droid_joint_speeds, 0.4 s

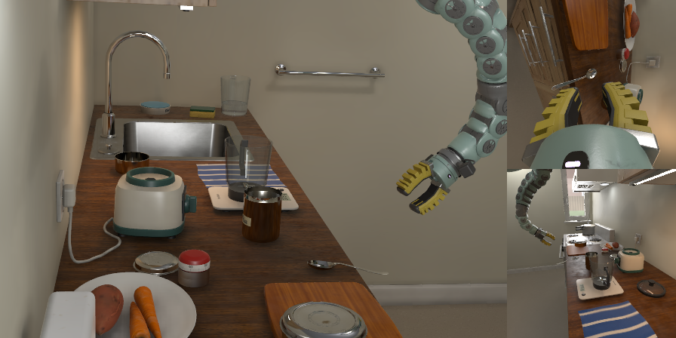R joints 113 -19 19 14 127 -23 -74, 311 124 1079, 65 -42 -64, 48 -42 77, 32. Torso joints 1015. Camera 1712 709 1563, -78 -55 -29, -59 81 6

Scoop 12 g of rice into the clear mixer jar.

[0.09, 0.02, 0.03, -0.06, 0.20, -0.03, -0.12, 0.65, 0.001]
